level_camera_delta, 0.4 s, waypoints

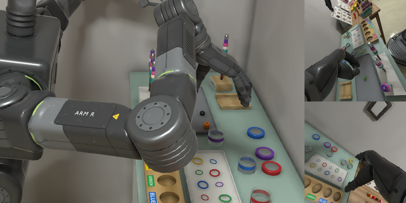R 165 529 987, 0 100 0, 100 0 7, 96, tips 15 -12 123, 21 106 124, 4 106 125, -13 107 122, -28 104 102. L 104 648 1425, 0 100 -1, -31 1 95, 4, tips 15 -37 124, 25 -56 126, 7 -58 125, -10 -42 56, -22 -41 51. Base. Camera 1584, 2 48 88, 100 -4 0

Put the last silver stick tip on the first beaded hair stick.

R500500500500500500500 L454456542500465501496t501488496i498506498m500505498r500500500l501501501 B500500500
